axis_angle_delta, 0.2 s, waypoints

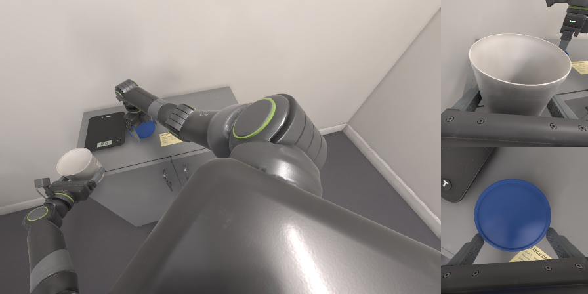R 647 -393 844, 0 0 -100, 1 -100 0, 107. L 680 -119 869, 47 -81 -34, -86 -50 0, 96. Camera 92 -67 1474, 28 -52 -81, -88 -48 0

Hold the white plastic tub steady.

right position: 0.0 -0.1 -2.5; rotation: -0.47 -0.62 -0.63 0.4; gripper: 9.8
left position: 0.0 0.0 0.0; rotation: -0.78 -0.50 -0.38 0.1; gripper: 8.1
